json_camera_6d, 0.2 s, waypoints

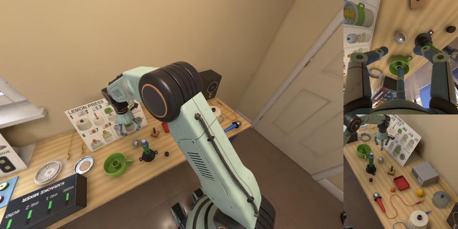R -242 84 669, 0 69 72, 52 62 -59, 63, tips 0 -40 147, 34 20 146, -34 20 147. Base. Camera 734, 0 -69 -72
{"arm": {"position": [-0.242, 0.084, 0.669], "rotation": [0.856, -0.376, 0.354, 0.516, 0.617, -0.594], "gripper": 0.063, "thumb": [0.000, -0.040, 0.147], "index": [0.034, 0.020, 0.146], "middle": [-0.034, 0.020, 0.147]}, "base": [0.000, 0.000, 0.000]}

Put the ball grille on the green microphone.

{"arm": {"position": [-0.245, 0.117, 0.706], "rotation": [0.854, -0.373, 0.361, 0.519, 0.622, -0.586], "gripper": 0.063, "thumb": [0.000, -0.040, 0.147], "index": [0.034, 0.020, 0.147], "middle": [-0.034, 0.020, 0.147]}, "base": [0.000, 0.000, 0.000]}
